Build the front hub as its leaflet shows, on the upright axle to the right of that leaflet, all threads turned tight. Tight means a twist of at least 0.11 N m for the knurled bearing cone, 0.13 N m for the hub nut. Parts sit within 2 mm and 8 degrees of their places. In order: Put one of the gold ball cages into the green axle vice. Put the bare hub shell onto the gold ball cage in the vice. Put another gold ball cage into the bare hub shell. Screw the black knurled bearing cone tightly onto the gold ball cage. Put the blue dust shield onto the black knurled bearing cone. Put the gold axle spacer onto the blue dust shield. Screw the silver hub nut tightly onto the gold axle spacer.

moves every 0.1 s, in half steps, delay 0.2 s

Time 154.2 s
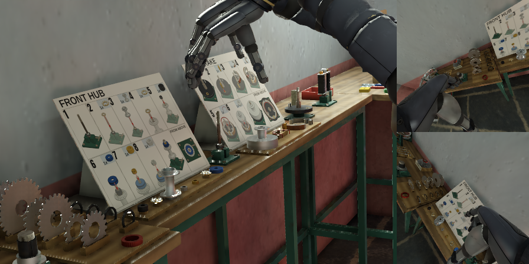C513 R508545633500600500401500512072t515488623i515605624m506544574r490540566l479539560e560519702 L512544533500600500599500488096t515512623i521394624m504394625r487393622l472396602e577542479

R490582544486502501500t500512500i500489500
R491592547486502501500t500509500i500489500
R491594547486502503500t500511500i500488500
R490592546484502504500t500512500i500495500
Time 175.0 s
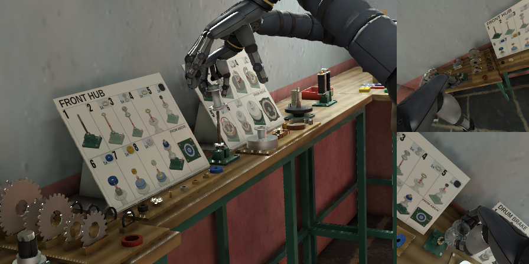C513 R508578710500600500414500550026t515523625i524569625m506559624r490542559l478540554e597543741 L512544533500600500599500488096t515512623i521394624m504394625r487393622l472396602e577542479

R503500503497500505500
R503500503496500507500
R505500503496500509500
R505500503498500509500
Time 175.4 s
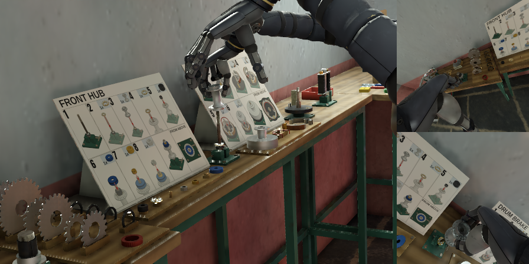C513 R508579710497600498414498550026t515523625i524569625m506559624r490542559l478540554e599544742 L512544533500600500599500488096t515512623i521394624m504394625r487393622l472396602e577542479

R503500503498500507500
R503500503496500507500
R503500503496500507500
R503500503498500507500
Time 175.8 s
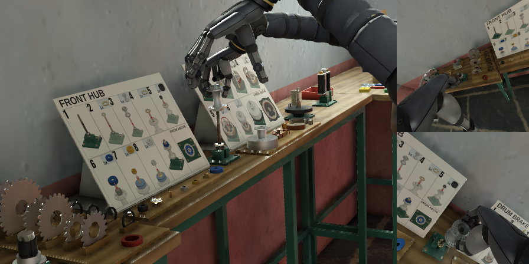C513 R509579711491600496414494550026t515523625i524569625m506559624r490542559l478540554e603545743 L512544533500600500599500488096t515512623i521394624m504394625r487393622l472396602e577542479

R502500501498500507500
R502506500
R502510500
R502512500
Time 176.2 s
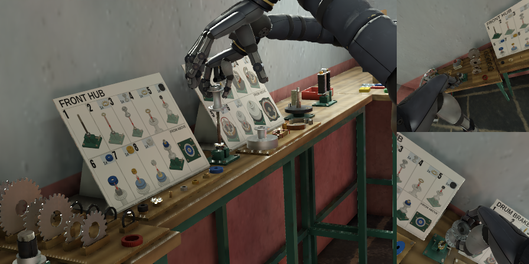C513 R509580711487599494414492550026t515523625i524569625m506559624r490542559l478540554e605546744 L512544533500600500599500488096t515512623i521394624m504394625r487393622l472396602e577542479

R500512500
R500516500
R500522500
R502544500
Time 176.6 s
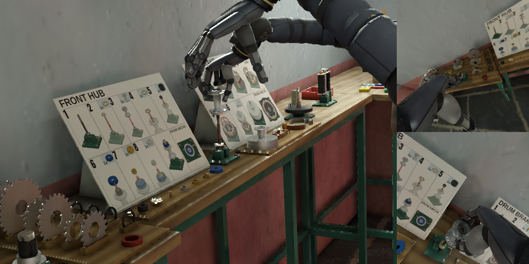C513 R509583711487599494414491550025t515524625i524569625m506559624r490542559l478540554e606546744 L512544533500600500599500488096t515512623i521394624m504394625r487393622l472396602e577542479

R500560502t500505499i500495499m500498500
R500568502t500505499
R500564500m500498500
R502558500
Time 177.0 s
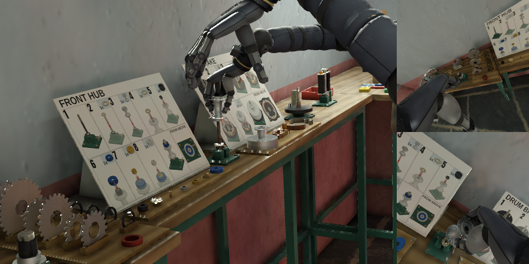C513 R509594711487599494414492550019t515528624i524565625m506557624r490542559l478540554e606549744 L512544533500600500599500488096t515512623i521394624m504394625r487393622l472396602e577542479

R500548500i500497500m500499500
R500532502
R500518502
hold
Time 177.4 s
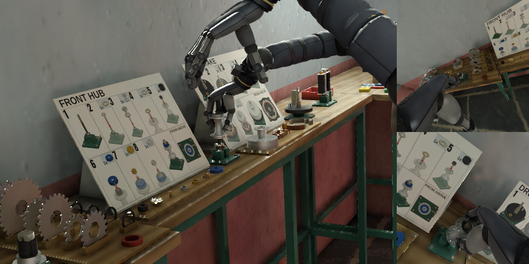C513 R509605711487599494414492550018t515528624i524565625m506556624r490542559l478540554e606552744 L512544533500600500599500488096t515512623i521394624m504394625r487393622l472396602e577542479

R502500500
hold
hold
R500502500t502504499
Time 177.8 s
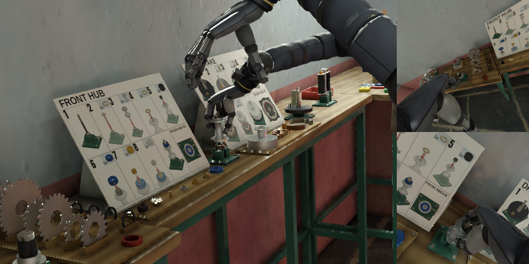C513 R509606711487599494414492550018t515528624i524565625m506556624r490542559l478540554e606553744 L512544533500600500599500488096t515512623i521394624m504394625r487393622l472396602e577542479

R500508500502500500500
R500510500
R500510500502500500500
R500510500502500500500
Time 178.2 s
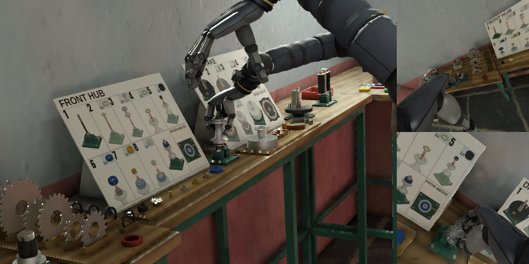C513 R509607711487599495414492550017t516528624i524565625m506556624r490542559l478540554e605553744 L512544533500600500599500488096t515512623i521394624m504394625r487393622l472396602e577542479

R500510500502500500500
R500504498502500501500
hold
hold
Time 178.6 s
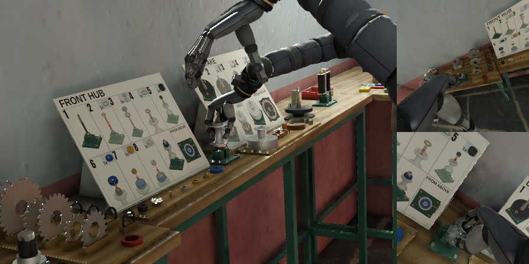C513 R509609711487599497414491550017t516528624i524565625m506556624r490542559l478540554e605554744 L512544533500600500599500488096t515512623i521394624m504394625r487393622l472396602e577542479

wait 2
R500500500t500502500i499497499
Rt500501500i500499500
Rt500499500i500501500m500501500
Rt500498500i500503500m500503500
Rt500497500i500504500m500504500
Rt500496500i500504500m500505500
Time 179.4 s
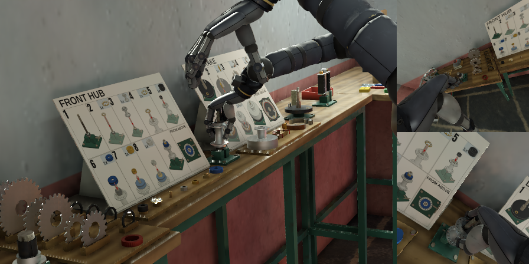C513 R509609711487599497414490550019t516527624i524566625m506556624r490542559l478540554e605554744 L512544533500600500599500488096t515512623i521394624m504394625r487393622l472396602e577542479

Rt500488500i500511500m500517501r500500502l500500502
Rt500480500i500518500m500520501
Rt500484500m500523500
Rm500515500r500500502l500500502
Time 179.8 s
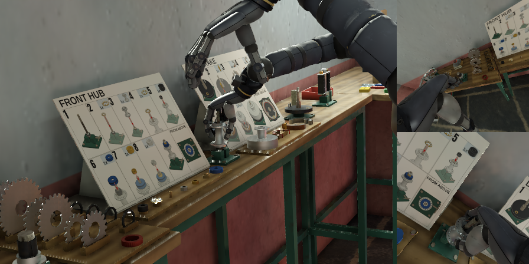C513 R509609711487599497414490550037t516519624i524574625m506568625r490541560l478540555e605554744 L512544533500600500599500488096t515512623i521394624m504394625r487393622l472396602e577542479

hold
Rr500500502
Rr500500502l500500502
Rr500500502
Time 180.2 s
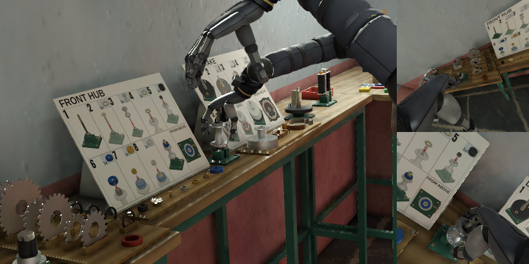C513 R509609711487599497414490550066t516506624i524587625m506587625r490541563l478540557e605554744 L512544533500600500599500488096t515512623i521394624m504394625r487393622l472396602e577542479

R502496500l501500501
R502474500r500499501l501499501e500488500
R500446500r500499501e500476502
R500418500e502474501
R500406500r500499501
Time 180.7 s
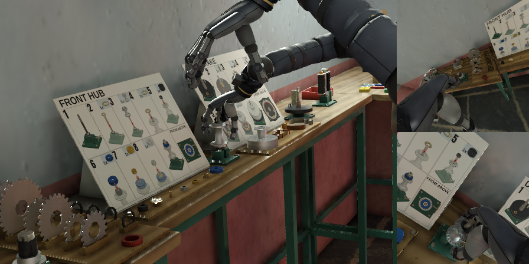C513 R509606711487599497414490550066t516506624i524587625m506587625r490541565l479540559e605551744 L512544533500600500599500488096t515512623i521394624m504394625r487393622l472396602e577542479

R499418494
R494444485500500498500
R484476461
R473502437501500498500
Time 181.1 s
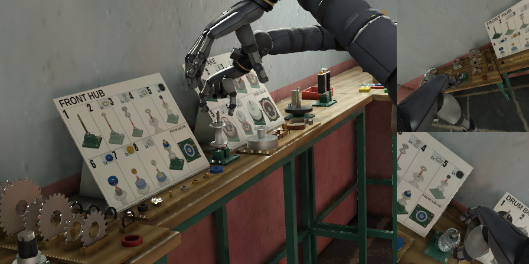C513 R509588710487599497414490550066t516506624i524587625m506587625r490540566l479539559e604547744 L512544533500600500599500488096t515512623i521394624m504394625r487393622l472396602e577542479

R465520416501500496500
R461526405501500496500
R459526399501500496500
R461526398501500496500e407498440
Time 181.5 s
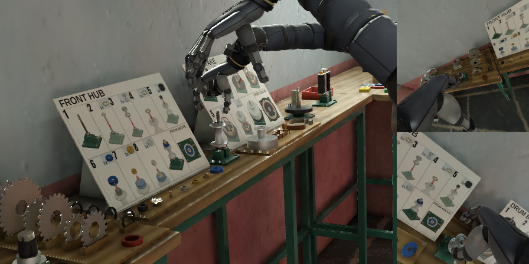C513 R504588699489599497414492550066t516506624i524587625m506587625r490540566l479539559e593547740 L512544533500600500599500488096t515512623i521394624m504394625r487393622l472396602e577542479

R461526398
R460524401501500498500
R462526400501500496500
R462524400501500496500
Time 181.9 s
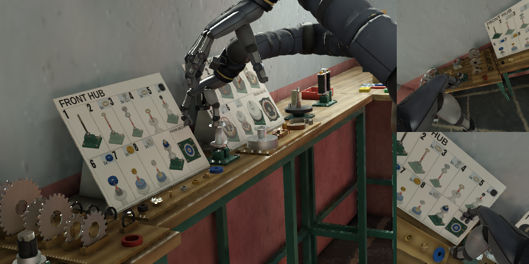C513 R496594677492600498414494550066t516506624i524587625m506587625r490540566l479539559e574547727 L512544533500600500599500488096t515512623i521394624m504394625r487393622l472396602e577542479

R462524400501500498500
R460524401501500498500
R459524399501500498500
R461524398501500496500
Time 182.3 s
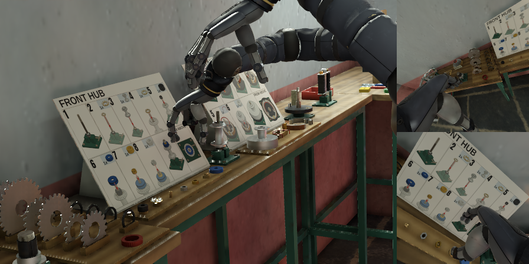C513 R486600653496600499414497550066t516506624i524587625m506587625r490540566l479539559e555550705 L512544533500600500599500488096t515512623i521394624m504394625r487393622l472396602e577542479

R462526400
R462526402500500498500
R463530406500500498500
R465534412
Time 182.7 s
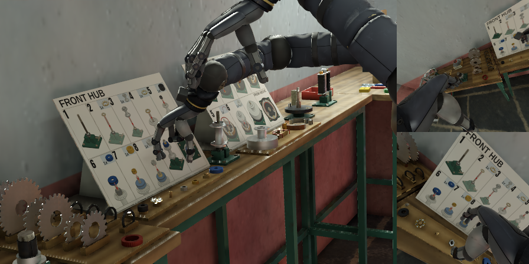C513 R478606631499600500414499550066t516506624i524587625m506587625r490540566l479539559e547553682 L512544533500600500599500488096t515512623i521394624m504394625r487393622l472396602e577542479

R473534430500500500500
R483528455
R491514480
hold
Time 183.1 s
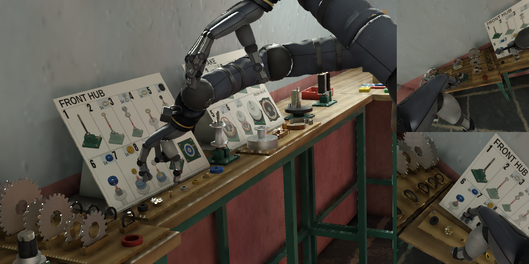C513 R472613614500600500414500551066t516506624i524587625m506587625r490540566l479539559e545556663 L512544533500600500599500488096t515512623i521394624m504394625r487393622l472396602e577542479

hold
R500500502
hold
hold
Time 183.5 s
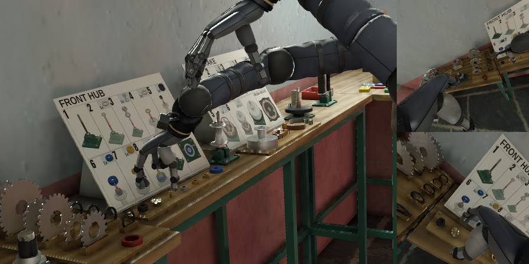C513 R471614613500600500414500551066t516506624i524587625m506587625r490540566l479539559e545557662 L512544533500600500599500488096t515512623i521394624m504394625r487393622l472396602e577542479

R500502500
hold
hold
hold
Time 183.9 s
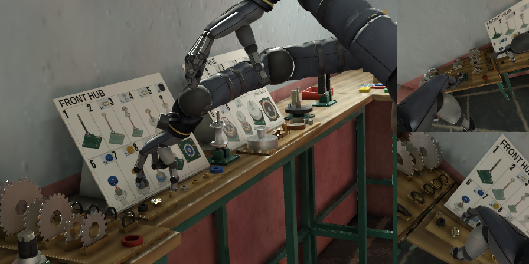C513 R471614613500600500414500551066t516506624i524587625m506587625r490540566l479539559e545557662 L512544533500600500599500488096t515512623i521394624m504394625r487393622l472396602e577542479

R497508503t499510500i499491500m500492500
R493516504t499513500i499488500m500488500
R491524506t500507500i500493500m500492500
R491526504t500505500i500499500m500499500r500501499l500500499
R495522503t500501500i500497500m500497500r500501500l501500500
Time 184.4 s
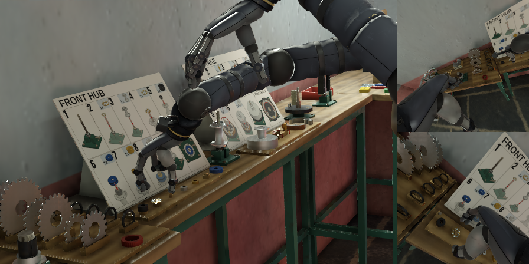C513 R470616613500600500414500550048t515515624i523578625m506578625r490540566l479539559e545558661 L512544533500600500599500488096t515512623i521394624m504394625r487393622l472396602e577542479

R499516502t500503500
R500512502t500501500i500498500m500498500
R500510500t500505500i500497500m500497500r500500498l500500498
R500508500t500501500i500499500m500499500r500499500l499500500
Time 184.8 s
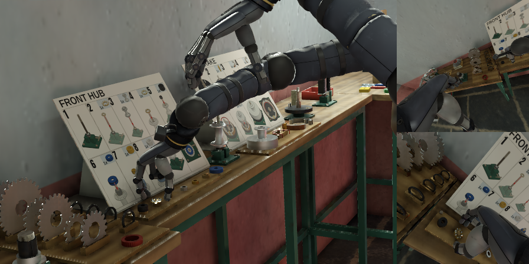C513 R469621614500600500414500551042t515518624i523575625m506575625r490541566l479539559e546561660 L512544533500600500599500488096t515512623i521394624m504394625r487393622l472396602e577542479

R500506500t500505499i500497499m500497499r500500499l500500499
Rt500499500i500501500m500501500r500500501l500500501
hold
hold
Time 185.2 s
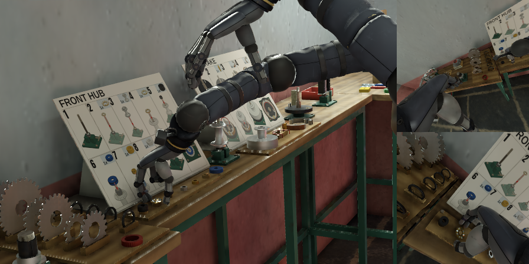C513 R469622614500600500414500551037t515521624i523573625m506573625r490540565l479539559e546561660 L512544533500600500599500488096t515512623i521394624m504394625r487393622l472396602e577542479

R502500501t500504500i500496500m500495500
R502502501i500495500
Rt500504500i500495500
R502500500t500503500i500495500m500495500
Rt500503500i500495500m500495500
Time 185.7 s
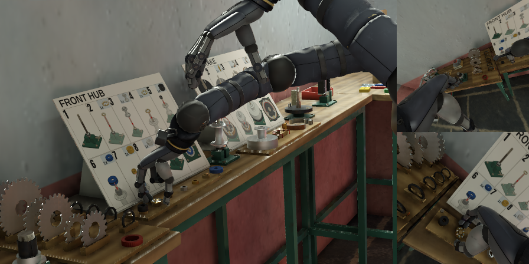C513 R469623614500600500414500551032t515523624i523570625m506570625r490540566l479539559e546561660 L512544533500600500599500488096t515512623i521394624m504394625r487393622l472396602e577542479

Ri500495500m500495500
Rt500503500i500495500m500495500
Rt500503500i500495500m500495500
Rt500499500i500497500m500495500
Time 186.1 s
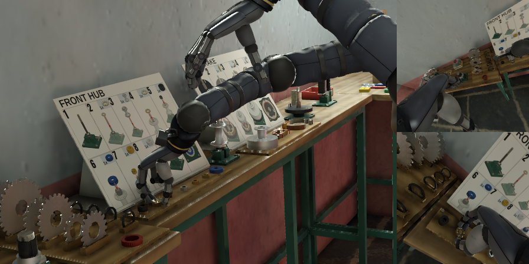C513 R469623614500600500414500551024t515526624i524565625m506565625r490540566l479539559e546561660 L512544533500600500599500488096t515512623i521394624m504394625r487393622l472396602e577542479

Rt500503499i500498499m500499499
Rt501508498i499497498m500498498r500500498l500500498
Rt501513497i499496498m500497497r500500497l501500497
Rt501511498m500496498
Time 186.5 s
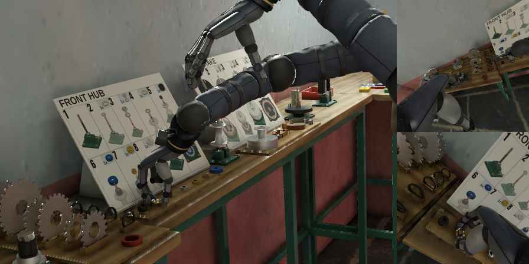C513 R469623614500600500414500551022t515525624i524563626m506562626r490540566l479539559e546561660 L512544533500600500599500488096t515512623i521394624m504394625r487393622l472396602e577542479

Ri499495499r500500497l501501497
R500492500i499494499m500495499r500500497
R500480500t500509498l500500498
R505468511r500500497l500500498
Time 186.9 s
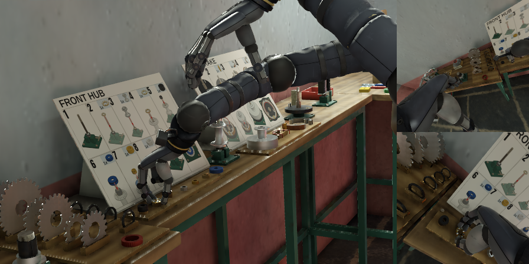C513 R469623614500600500414500551020t515528624i523564625m506563625r490540562l479540556e546561660 L512544533500600500599500488096t515512623i521394624m504394625r487393622l472396602e577542479

R511464530
R521464553r500501497l500501498
R530466573e506488593
R535466586
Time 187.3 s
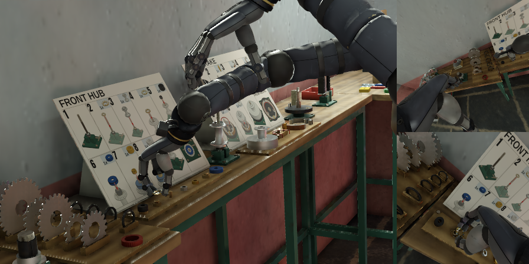C513 R471616618500600500414500550020t515528624i523563625m506562625r490540559l479540553e545557669 L512544533500600500599500488096t515512623i521394624m504394625r487393622l472396602e577542479

R538468592r499501499l500501499
R538466592
R538466590
R538466590r500501499l500500499
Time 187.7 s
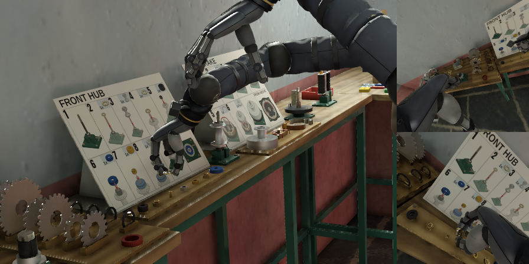C513 R478609636499600500414499550020t515528624i523563625m506562625r490541557l478541552e550554691 L512544533500600500599500488096t515512623i521394624m504394625r487393622l472396602e577542479

R538466590
R536466592
R536466592
R538466590
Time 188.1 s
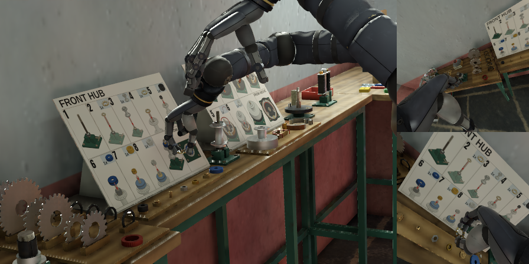C513 R486602655499600500414499550020t515528624i523563625m506562625r490542556l478542551e559549710 L512544533500600500599500488096t515512623i521394624m504394625r487393622l472396602e577542479

R538468590
R538466590
R538466590
R538466590
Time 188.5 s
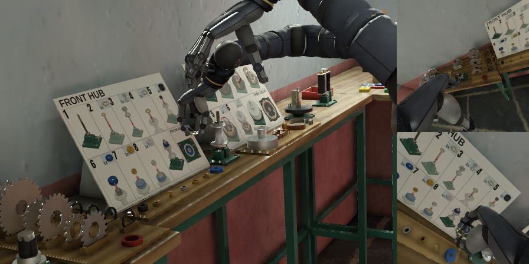C513 R493596672499600500414500550020t515528624i523563625m506562625r490542556l478541551e568547722 L512544533500600500599500488096t515512623i521394624m504394625r487393622l472396602e577542479

R538466590
R536474590
R536486590
R533498578
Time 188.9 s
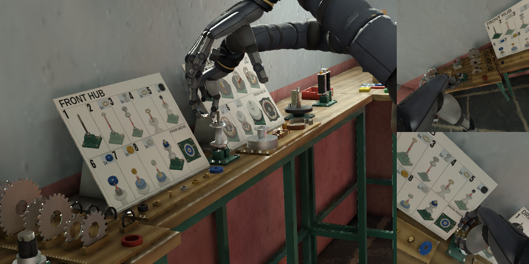C513 R502588694499600500414500550020t515528624i523563625m506562625r490542556l478541551e587545736 L512544533500600500599500488096t515512623i521394624m504394625r487393622l472396602e577542479

R524510558
R514512534
R505508513
hold
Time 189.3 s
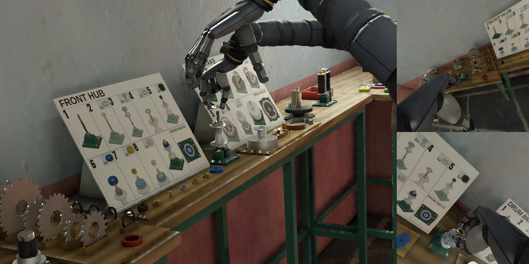C513 R508588709500600500414500551020t515528624i523563625m506562625r490542556l478541551e598546742 L512544533500600500599500488096t515512623i521394624m504394625r487393622l472396602e577542479

hold
hold
R500504502
R500508502
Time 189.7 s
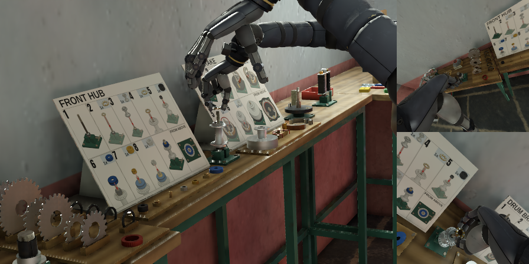C513 R508588710500600500414500550020t515528624i523563625m506562625r490542556l478541551e598546742 L512544533500600500599500488096t515512623i521394624m504394625r487393622l472396602e577542479

R500510502
R500512500
R500514500
R500516500
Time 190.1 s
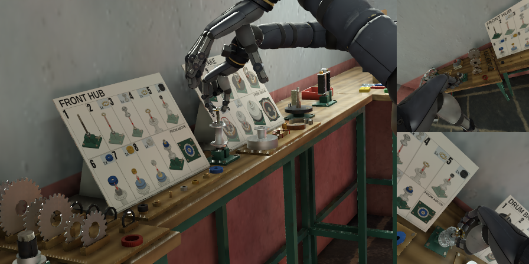C513 R508590710500600500414500550020t515528624i523563625m506562625r490542556l478541551e598547742 L512544533500600500599500488096t515512623i521394624m504394625r487393622l472396602e577542479

R500522500
R500526500
R500522500
R500514500
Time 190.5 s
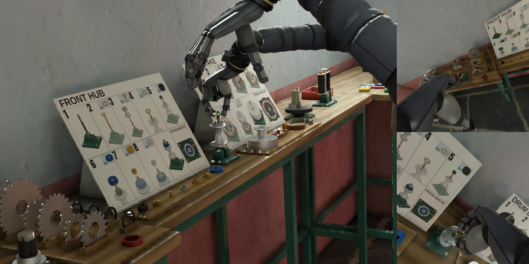C513 R508594710500600500414500550020t515528624i523563625m506562625r490542556l478541551e598548742 L512544533500600500599500488096t515512623i521394624m504394625r487393622l472396602e577542479

hold
hold
hold
Rt500505499i500497499m500498499
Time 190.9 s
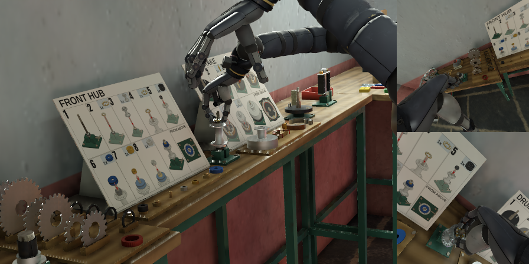C513 R508597710500600500414500551020t515528624i523563625m506562625r490542556l478541551e598549742 L512544533500600500599500488096t515512623i521394624m504394625r487393622l472396602e577542479

R500498500t500501500i500499500m500499500
R500496500t500498500i500502500m500502500
R500494500t500497500i500503500m500503500
R500478498t500496500i500504500m500504500
R498464490t500494500i500508500m500509500r500499502l500499501
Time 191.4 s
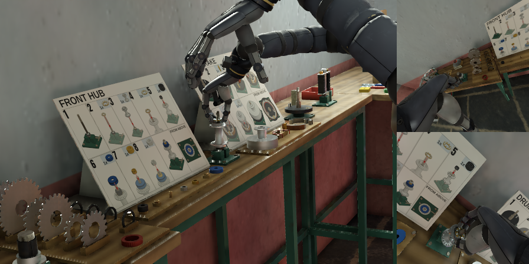C513 R508597710500600500414500551023t515526624i524564626m506564625r490542556l478541551e598549742 L512544533500600500599500488096t515512623i521394624m504394625r487393622l472396602e577542479

R489472470500496500500t500496500r500497503l501497503
R477494446500492500500t500498500r500498506l501498505
R467510422500488500500r500499504
R461516405500486500500r500500503e432496465
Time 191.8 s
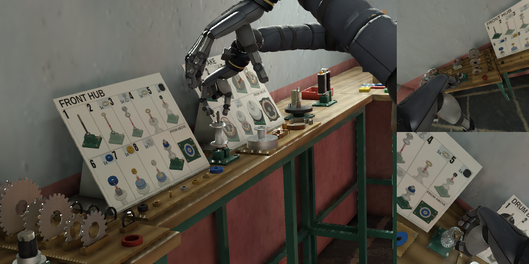C513 R507591706500600500413500549036t515521624i524572626m506572625r490540558l478539553e594547740 L512544533500600500599500488096t515512623i521394624m504394625r487393622l472396602e577542479

R457516399500484500500r500500502l500501503
R457516399500484500500r500500502
R459518399500484500500r500500502l500500503
R459518399500486500500r500500502
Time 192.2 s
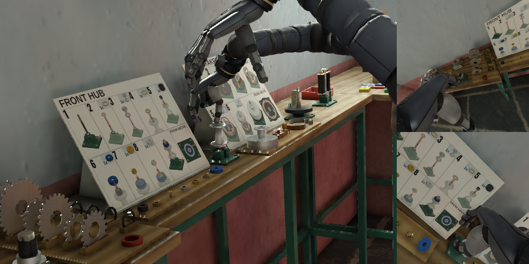C513 R498594686500600500408500539037t515521624i524573626m506573625r490540563l478540557e578547731 L512544533500600500599500488096t515512623i521394624m504394625r487393622l472396602e577542479

R459518399500486500500r500500502
R459518399500484502500
R459516399500484502500
R459516399500484500500
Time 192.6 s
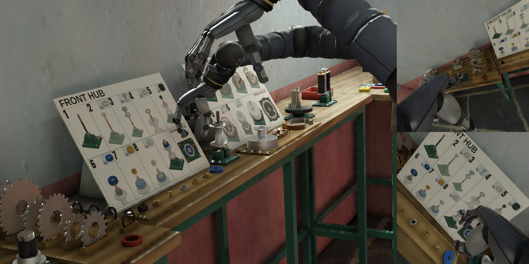C513 R490598664500600500404500529037t515521624i524573626m506573625r490540565l478539559e564549717 L512544533500600500599500488096t515512623i521394624m504394625r487393622l472396602e577542479

R460516401500486500500
R458516401498486500500
R457516399499484502500
R459518399500484502500
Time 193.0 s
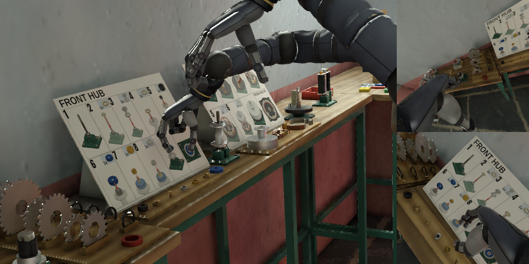C513 R481602642501600501402500518037t515521624i524573626m506573625r490540566l478539559e553551700 L512544533500600500599500488096t515512623i521394624m504394625r487393622l472396602e577542479

R459518399500484502500
R460518401498486500500
R461522405498488500500
R462528410500490502500
